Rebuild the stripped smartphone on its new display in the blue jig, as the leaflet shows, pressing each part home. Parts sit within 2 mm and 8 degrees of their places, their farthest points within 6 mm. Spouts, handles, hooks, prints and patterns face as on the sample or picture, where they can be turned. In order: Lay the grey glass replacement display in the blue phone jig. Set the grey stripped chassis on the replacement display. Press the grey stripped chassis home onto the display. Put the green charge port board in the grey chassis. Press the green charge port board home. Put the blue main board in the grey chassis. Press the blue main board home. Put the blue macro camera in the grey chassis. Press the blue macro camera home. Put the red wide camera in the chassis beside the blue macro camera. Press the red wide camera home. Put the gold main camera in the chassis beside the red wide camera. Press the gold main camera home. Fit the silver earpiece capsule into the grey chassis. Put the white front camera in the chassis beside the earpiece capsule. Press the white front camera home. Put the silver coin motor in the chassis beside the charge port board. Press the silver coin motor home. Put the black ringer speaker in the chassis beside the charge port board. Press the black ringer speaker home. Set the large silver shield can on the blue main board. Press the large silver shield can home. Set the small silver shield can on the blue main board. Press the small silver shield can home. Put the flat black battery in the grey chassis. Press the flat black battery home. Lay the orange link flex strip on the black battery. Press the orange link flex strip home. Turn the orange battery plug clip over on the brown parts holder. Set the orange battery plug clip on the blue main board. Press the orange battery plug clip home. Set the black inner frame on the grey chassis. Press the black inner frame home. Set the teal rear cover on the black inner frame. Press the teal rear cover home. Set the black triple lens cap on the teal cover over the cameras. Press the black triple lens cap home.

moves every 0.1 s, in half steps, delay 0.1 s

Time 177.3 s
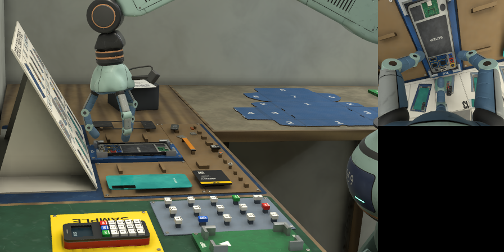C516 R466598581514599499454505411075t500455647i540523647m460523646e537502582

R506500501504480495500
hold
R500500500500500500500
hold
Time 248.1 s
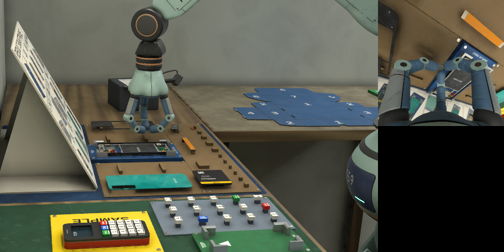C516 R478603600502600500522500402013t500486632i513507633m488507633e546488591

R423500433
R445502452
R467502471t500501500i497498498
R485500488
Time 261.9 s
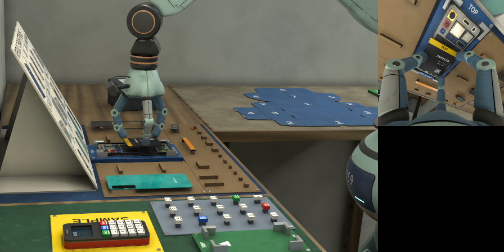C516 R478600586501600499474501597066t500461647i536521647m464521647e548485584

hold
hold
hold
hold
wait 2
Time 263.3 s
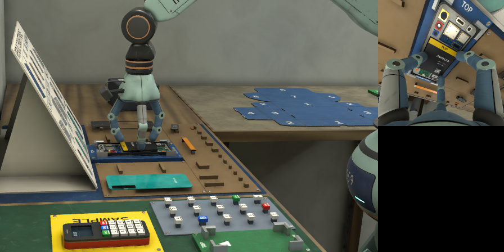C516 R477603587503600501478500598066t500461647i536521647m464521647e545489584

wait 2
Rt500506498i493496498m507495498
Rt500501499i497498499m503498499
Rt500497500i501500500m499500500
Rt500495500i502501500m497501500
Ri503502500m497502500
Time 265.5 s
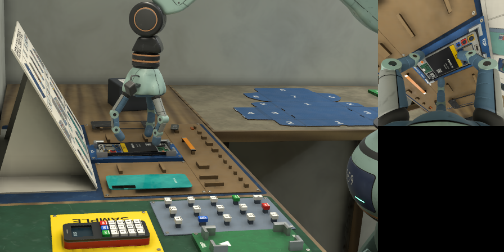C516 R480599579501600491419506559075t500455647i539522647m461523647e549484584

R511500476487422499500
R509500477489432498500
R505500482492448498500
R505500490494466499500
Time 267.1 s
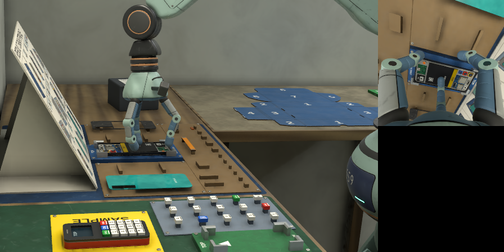C516 R483601574509598485400510503075t500455647i539522647m461523647e547487583

R500510500
R501516502
R502522499
R502528499
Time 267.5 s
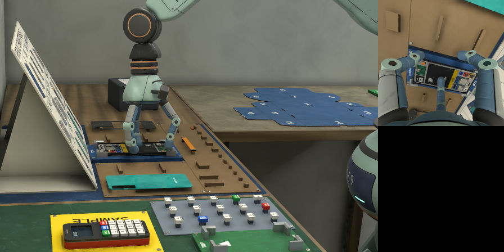C516 R482602574509599485400509503074t500455647i539522647m462522645e546488583

R503532498m497502503
R504532495m495503504
R506532494m493504505
Rm492505506
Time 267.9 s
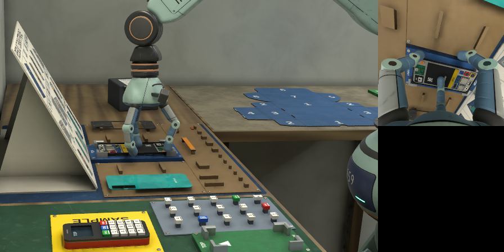C516 R482603575506599488400507503071t500455647i539522647m465520642e546488582

R506528494m491506507
R506520494m490506507
R506508494m489507507
R504498495m488508506
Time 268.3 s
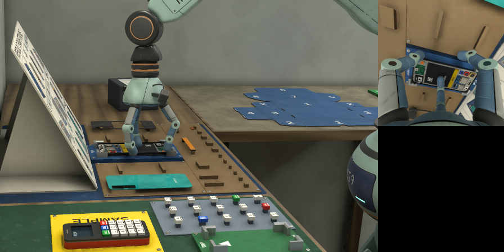C516 R482603575506599488400507503072t500455647i539522647m465520644e546488582

R503490498
R502486499m490506502
R500488500
R500492500m504498498
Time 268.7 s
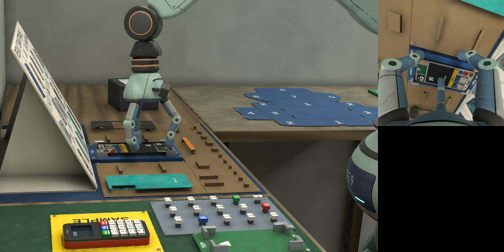C516 R483600574509599486400509503080t500455647i539522647m453527650e547486583

Rm507496497
Rm507496497
hold
Rm501499499
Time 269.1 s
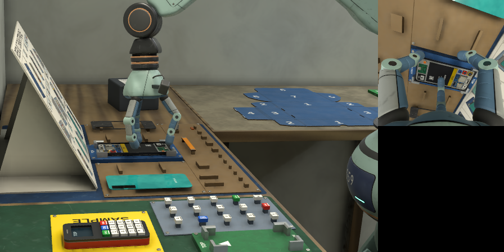C516 R483599574509598485401510503075t500455647i539522647m461523647e547486583

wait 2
R511500514503496501500t500512500i490494500m510494500
R526502529505492504500
R542502547509486506500t500512500i489494500m510494500
R555502560512480507500t500512500i489494500m511494500
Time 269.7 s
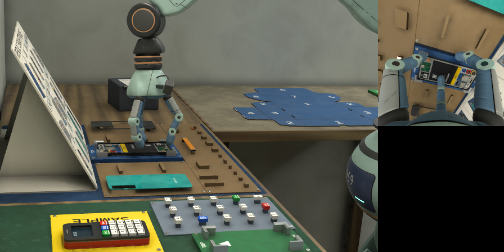C516 R485599577508599487400508500060t500463647i533519647m467519647e549484584

R562500570512478507500t500512500i489494500m511494500
R563502571512480507500t500511500i489494500m511494500
R557502563512482507500t500506498i493496497m507496497
R543502548509484506500t500520491i475486486m524486486
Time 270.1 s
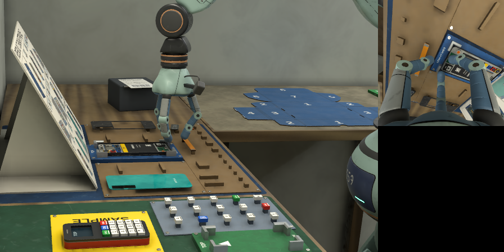C516 R498600592504600496401503485032t500477647i521512647m479513647e557476587

R525504527507492503500t500506498i493496497m507496497
R509506511503498501500t500514493i482490490m517490490
Rt500496503i504502504m496502504
Rt500491504i510506506m490506506
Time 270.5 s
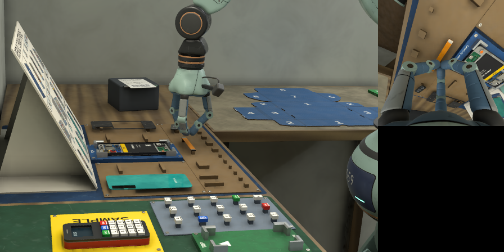C516 R504601599501600500402501478000t500491641i506503640m493503640e561473589

Rt500490505
hold
hold
hold
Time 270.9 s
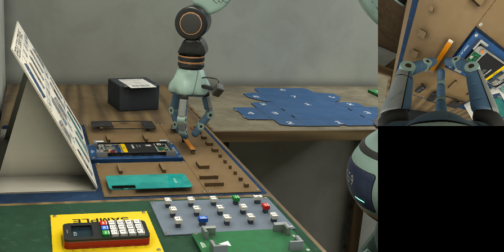C516 R504601599501600500402501478021t500481646i515509646m484509646e561473589

hold
R500506500
R500512500500498500500
R500514500
R502516499
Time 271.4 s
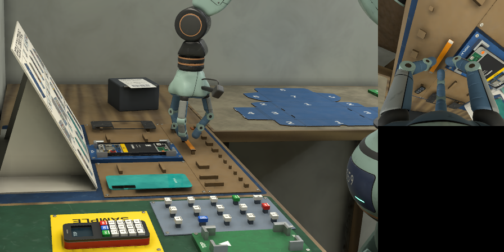C516 R504602599501600500403501477023t500481647i516509646m483510646e559474589

R502514499
R500510500
R501506502
R501504502
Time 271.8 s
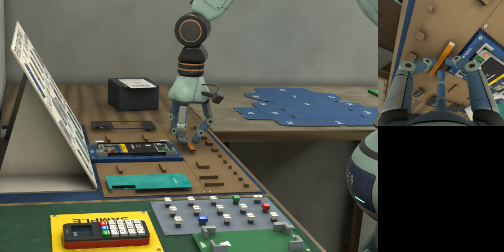C516 R504605599501600500403501477023t500481647i516509646m483510646e558475589

R500502500
hold
hold
Rt500505500i496498500m504498500
hold
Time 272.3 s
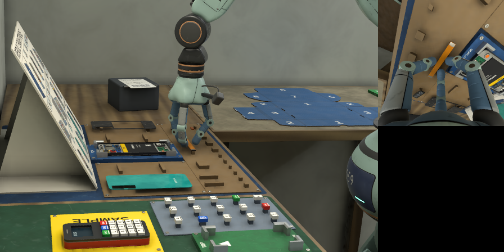C516 R504605599501600500403501477023t500481647i516509646m483510646e558475589

R498502501t500505500i496498500m504498500
Rt500505500i496498500m504498500
Rt500500499m504498500
Rt500502499i499499499m501499499
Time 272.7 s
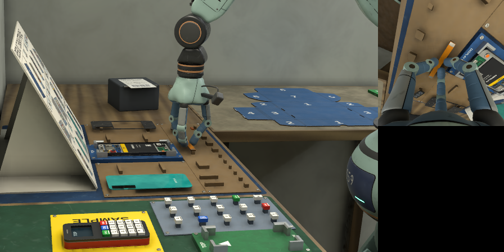C516 R504605599501600500403501477013t500486647i512508647m487508647e558475590

Rt500505498i495496497m504497497
Rt500506497i494496496m505496496
Rt500506498
hold
Rm503497499
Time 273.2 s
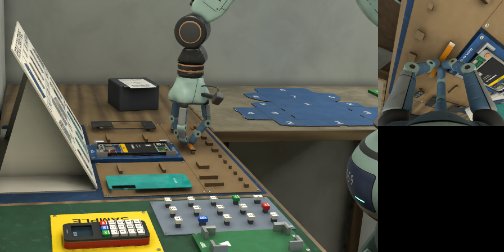C516 R504605599501600500403501477003t500490645i507505644m492505644e558475590

Rt500502499i497497499m503498499
hold
hold
R502494499m503498498
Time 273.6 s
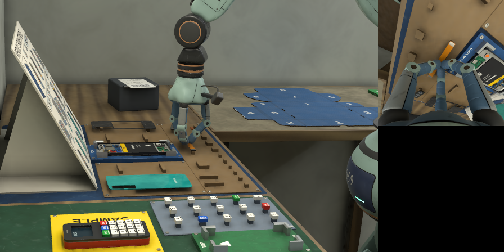C516 R504605599501600500403501477001t500492644i506505644m492505644e558475590

R500484500
R496476498500504500500
R492474495500512500500
R482482490500530500500
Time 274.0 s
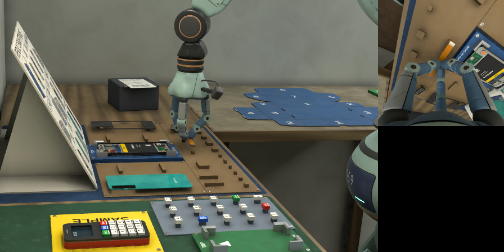C516 R504601598501600500402501481001t500491644i506504644m492504644e560473589

R472492482500550500500
R460500476500568500500
R454502473500576500500
R451500472500582500500
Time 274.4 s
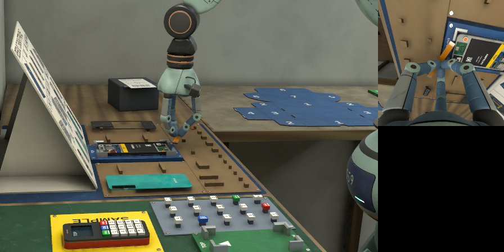C516 R495600594501600500404501528001t500491644i506504644m492504644e556476587

R453500471500584500500
R453502471500582500500
R453502471499582503500
R457502473499578503500
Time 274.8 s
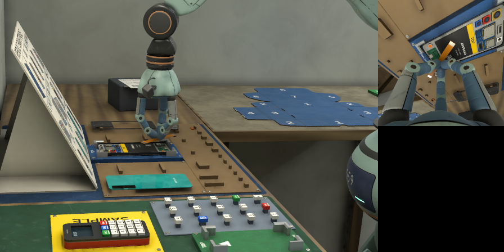C516 R485600587501600500439501579001t500491644i506504644m492504644e551482584

R460500476500570500500
R469500482500552500500
R481502489501534502500
R492500495501516502500
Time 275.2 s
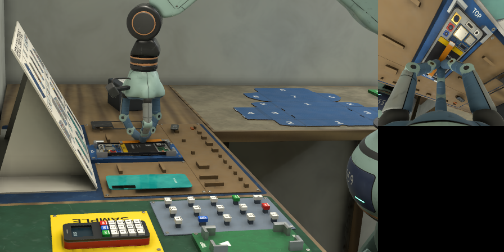C516 R478600583501600501475500597001t500491644i506504644m492504644e548486583

hold
hold
hold
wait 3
R498504501498500501500
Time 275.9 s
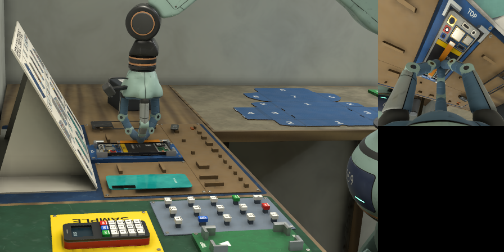C516 R478600583501600501477500597001t500491645i506504644m492504644e548486582

R499510503
R501512502
R500512500
R500510500
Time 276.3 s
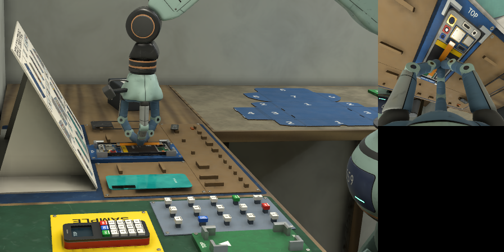C516 R478603583501600500477500597001t500491645i506504644m492504644e547487583

R500506500
R500504500
hold
Rt500503499
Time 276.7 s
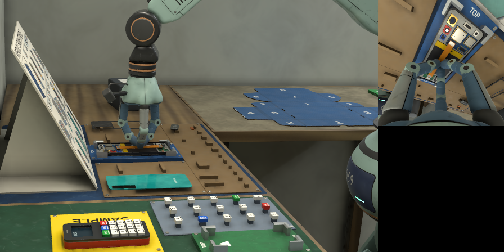C516 R478604583501600500477500597001t500491645i506504644m492504644e546488583

hold
hold
Rt500502499i499498499m502499499
Rt500497501i504501501m498501501
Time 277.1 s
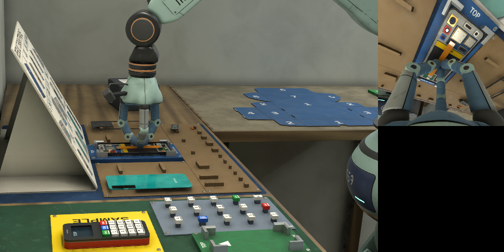C516 R478604583501600500477500597001t500491645i506504644m492504644e546488583

Rt500492501i509504502m493504502
Rt500490502i510505503m491505503
Ri508504502
hold
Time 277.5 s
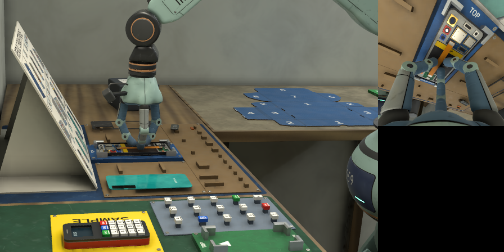C516 R478604583501600500477500597017t500483646i514508646m486508646e546488583

Ri503502500m498501500
Rm498501500
hold
Rt500499500
hold
Ri499500500
Rt500499500
R500496500t500485500i511506500m488507500
R500490500t500473500i524513500m475515500
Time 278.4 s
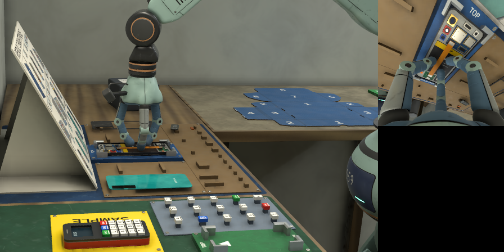C516 R478604583501600500477500597023t500481646i517510646m483510646e546488583

R500482500498496501500m478513500
R502478499498492501500t500487500i514508500m487508500
R504482495498480501500
R507490488495460503500i501501500m499500500
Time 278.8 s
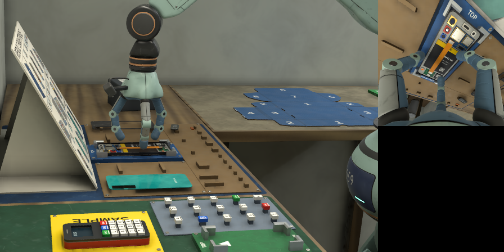C516 R478600583500600499472501596074t500455647i539522647m461523647e548485583

R508496483493440504500
R510498479492426505500
R511500476489418505500
R511500476488412503500
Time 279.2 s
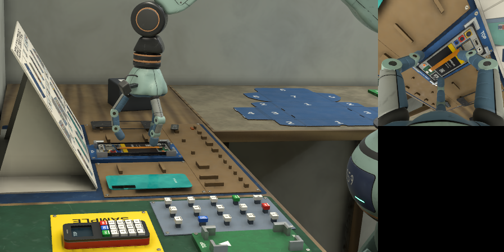C516 R480599579498600493431504572075t500454647i539523647m461523647e550483583

R510500479488416500500
R509500480489422498500
R507500481492438498500
R506502487494456499500
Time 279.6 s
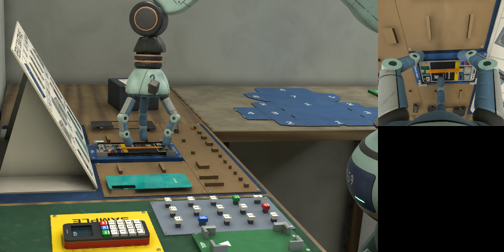C516 R482599574504599485404508526075t500454647i539523647m461523647e549484583

R503500493497474499500
hold
hold
hold
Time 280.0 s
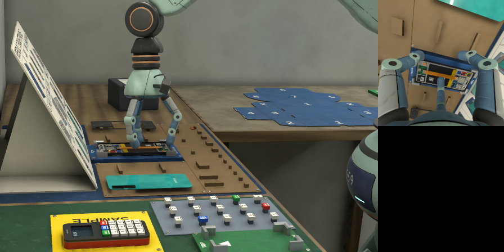C516 R483599573508598484400509503075t500454647i539523647m461523647e548485582

hold
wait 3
R500506500502500499500
R499510498
R501510497
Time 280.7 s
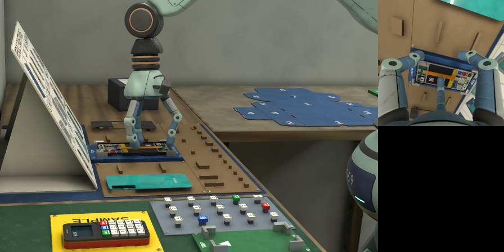C516 R483600572509598485400509503075t500454647i539523647m461523647e547486582

R502510499
R500510500
R500510500
R500516500m500501500
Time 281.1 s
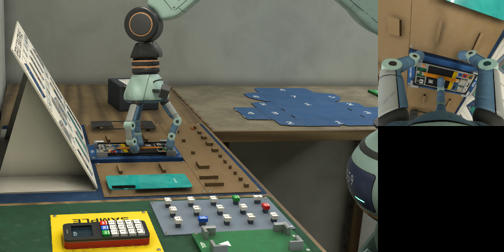C516 R483601572508599485400509503074t500454647i539523647m461522646e547487582

R502524499
R502530499m498502501
R503534498498500497500
R505532497m496504504
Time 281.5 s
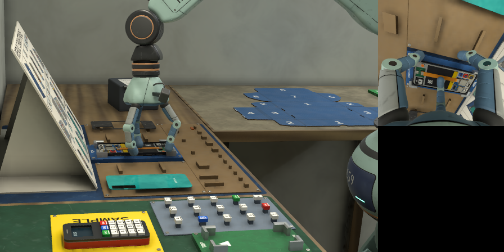C516 R482603573507599487400507504072t500454647i539523647m464520642e546488582

R506530494m494505506
R506530494m493506507
R506528494m492507508
R506518494m490508508
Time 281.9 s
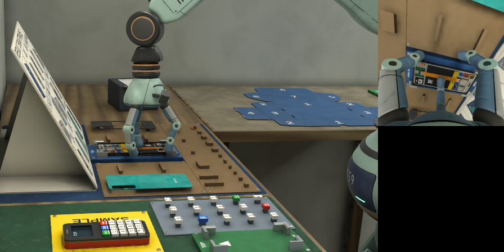C516 R482603573506599488400507504072t500454647i539523647m465519643e546487582

R506508494m489509508
R504500495m489509506
R502492496m489509504
R500488500
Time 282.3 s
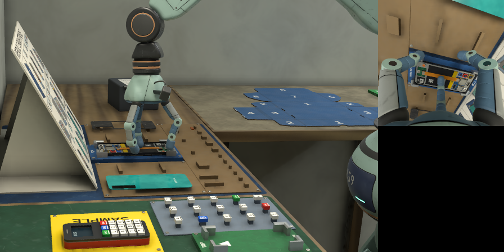C516 R483601572508599487400508504076t500454647i539523647m460524650e548486581

R498488501m492506500
R500492500m502498498
Rm506495497
Rm507494497
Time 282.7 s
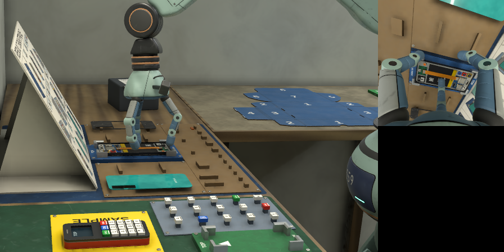C516 R483599572509598485401510503079t500454647i539523647m457526649e548486582

hold
hold
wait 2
R503498505t500488500i510506500m490506500
R508494512500498500500t500477500i521512500m479512500
